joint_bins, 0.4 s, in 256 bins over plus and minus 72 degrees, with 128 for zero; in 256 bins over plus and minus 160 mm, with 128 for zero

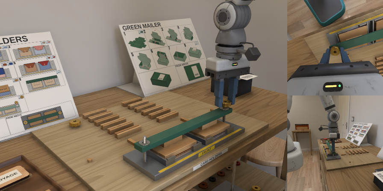R joints 12 17 141 1 22 -167, 383 -66 916, 0 0 -100, 44 90 0, 33. Torso joints 524. Base. Camera 101 644 1191, 59 -74 -33, -79 -62 -2

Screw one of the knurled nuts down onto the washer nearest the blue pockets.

128 128 128 127 128 139 51 128 128 128 128
